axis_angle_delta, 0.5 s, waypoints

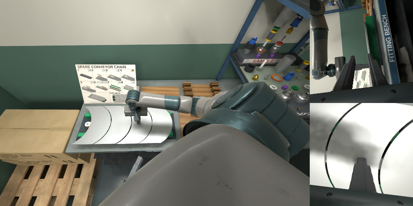R 474 -248 67, 0 0 -100, 67 74 0, 0. L 283 -105 75, 39 -92 3, 2 -3 -100, 30. Base. Head -43 54. Camera 100 -48 852, 43 -40 -81, -68 -73 0

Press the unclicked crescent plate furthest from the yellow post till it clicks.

right position: 0.6 0.6 1.8; rotation: -0.03 -0.99 0.11 0.2
left position: 0.3 -0.1 -0.1; rotation: 0.51 0.86 0.05 0.2
base: 0.0 0.0 0.0
